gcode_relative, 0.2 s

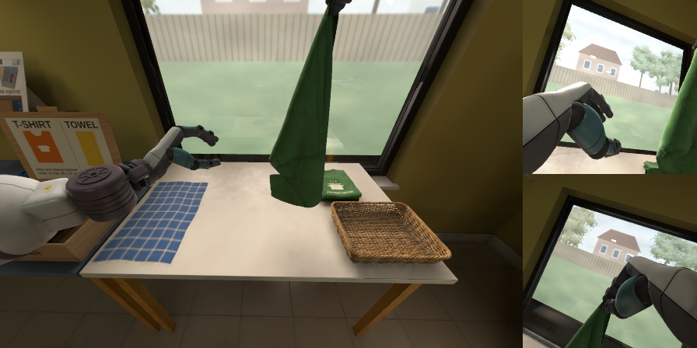R 705 -149 668, 63 30 -71, 74 4 67, 0, tips 21 48 154, 30 64 155, 7 62 155. L 680 140 350, 51 -75 -43, -79 -21 -58, 50, tips 22 -23 153, 30 -93 154, 6 -93 154. Base. Head 0 35. Camera 233 0 580, 82 0 -57, 0 -100 0

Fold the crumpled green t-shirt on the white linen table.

T1 G91 G1 X-12.1 Y-20.5 Z5.3 A0.2 B-0.9 C-0.2 S0.0
T2 G91 G1 X0.0 Y0.0 Z0.0 A0.0 B0.0 C0.0 S50.3
